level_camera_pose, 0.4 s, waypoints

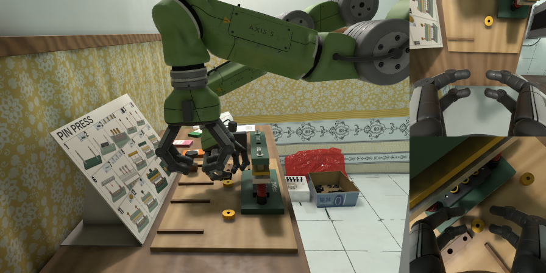R 46 372 777, 33 88 -33, -71 0 -71, 39, tips 18 -28 131, 18 27 131, -18 27 131, -18 -27 131. L -30 225 505, 0 100 0, 99 0 -12, 24, tips 19 20 130, 18 -20 131, -18 -20 131, -18 20 131. Base. Camera 420, -3 31 95, 100 9 0
R511593444533588467429500429039t500500500i500500500m500500500r500500500 L493556376500600500599500488024t500500500i500500500m500500500r500500500 B500500500

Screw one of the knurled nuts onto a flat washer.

R512600444533588467430500429039
